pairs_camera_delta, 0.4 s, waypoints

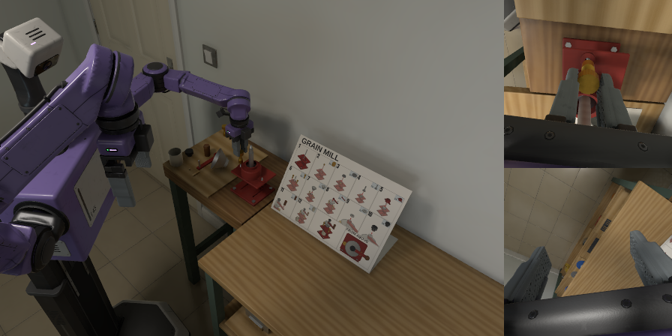R -213 21 715, 1 75 66, 7 -66 75, 94. L -44 -65 1459, 0 75 66, 75 -44 50, 25. Base. Camera 1085, -1 -75 -66

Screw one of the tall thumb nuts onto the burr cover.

R: position x=-1 y=+0 z=+0 | L: position x=-1 y=+1 z=+2 rotation rx=-0.3 ry=-25.3 rz=-22.0 grip=-10 | base forward=+0 left=+0 turn_left=+0.0
